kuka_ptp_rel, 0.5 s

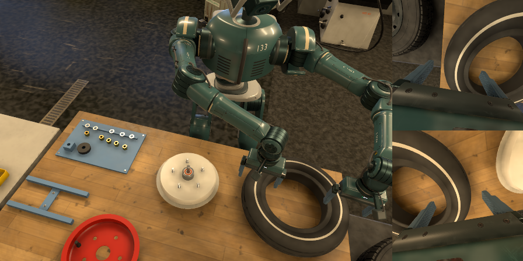R joints 101 -6 -109 62 -70 78 79, 496 82 110, -1 0 -100, -27 -96 0, 110. L joints 92 46 -94 66 -87 88 5, 569 354 111, 0 -2 -100, -25 -97 2, 110. Torso joints 399. Base. Camera 981 -126 894, -65 -2 -76, -8 100 5

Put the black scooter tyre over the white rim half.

R: PTP_REL {A1 -5.01, A2 -1.06, A3 -2.88, A4 -1.50, A5 -2.81, A6 -4.22, A7 -0.05}
R: GRIP(94.0)
L: PTP_REL {A1 -5.44, A2 -0.89, A3 -0.75, A4 -1.75, A5 -1.33, A6 -5.67, A7 -0.82}
L: GRIP(94.5)
